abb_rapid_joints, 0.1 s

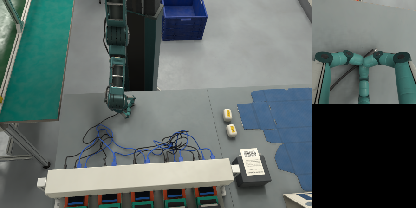R joints -20 15 52 -13 -98 -73, 296 122 4, -43 30 -85, 13 95 27, 2, tips 0 -10 136, 6 3 133, -9 5 136. Torso joints 824. Base. Camera 868 428 1086, -50 -15 -85, -35 94 4
MoveAbsJ [-20.4,14.6,51.7,-12.6,-98.2,-73.4], vmax, fine, tool0;
g_MoveTo 2.1;
Set_thumb [0.0,-10.3,136.2];
Set_index [6.0,3.4,132.5];
Set_middle [-9.4,5.4,135.9];
Set_torso [824.5];
Set_base [0.0,0.0,0.0];

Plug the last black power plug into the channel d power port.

MoveAbsJ [-20.4,13.6,54.9,-12.8,-101.1,-74.1], vmax, fine, tool0;
g_MoveTo 0.0;
Set_thumb [0.0,-4.7,132.5];
Set_index [2.3,1.6,130.6];
Set_middle [-1.5,0.5,130.2];
Set_base [0.1,0.0,0.0];
